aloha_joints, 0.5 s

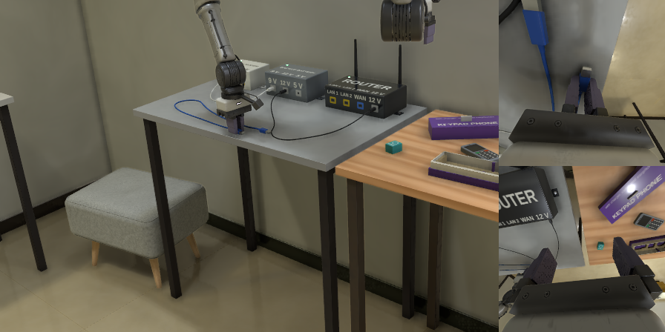R joints -12 6 -26 119 0 -105 27, 275 -115 268, 0 0 -100, 0 -100 0, 94. L joints 1 42 -105 79 -15 -38 13, -41 305 14, -1 0 -100, -99 16 1, 13. Torso joints 701. Base. Camera -1382 -1096 741, 64 65 -40, 68 -73 -8
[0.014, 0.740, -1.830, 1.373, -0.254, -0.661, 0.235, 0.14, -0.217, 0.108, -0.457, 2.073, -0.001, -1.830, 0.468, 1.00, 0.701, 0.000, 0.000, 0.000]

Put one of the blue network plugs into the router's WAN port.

[0.029, 0.802, -1.835, 1.515, -0.232, -0.737, 0.198, 0.00, -0.217, 0.109, -0.456, 2.073, 0.000, -1.831, 0.468, 1.00, 0.701, 0.000, 0.000, -0.001]
